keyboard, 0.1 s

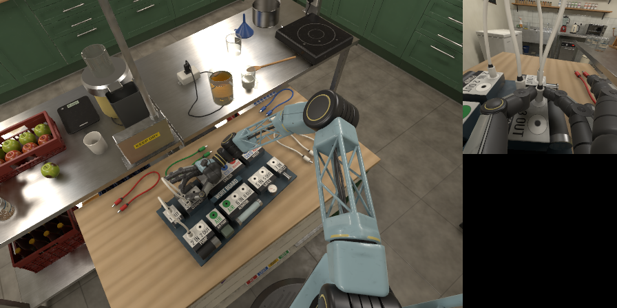R -251 1006 487, -71 23 -66, -69 -4 72, 8, tips 0 -17 175, 30 95 176, 0 15 177, -30 101 174. Base. Camera 1087, -6 83 55, 100 7 0

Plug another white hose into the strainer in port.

> f3 x8 ring 0 -2 1
